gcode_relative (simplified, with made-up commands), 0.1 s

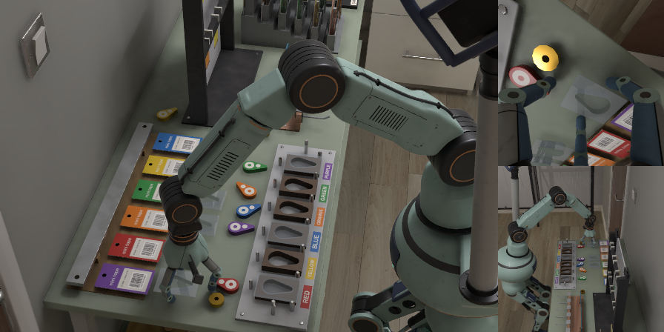R 484 216 820, 0 0 -100, 100 2 0, 85, tips 0 -51 147, 44 25 147, -44 25 147. Base. Camera 163 1198 2121, 14 -72 -68, -98 -18 0

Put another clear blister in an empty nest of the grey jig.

G91 G1 X0.0 Y0.0 Z0.0 A0.0 B0.0 C0.0 S75.6
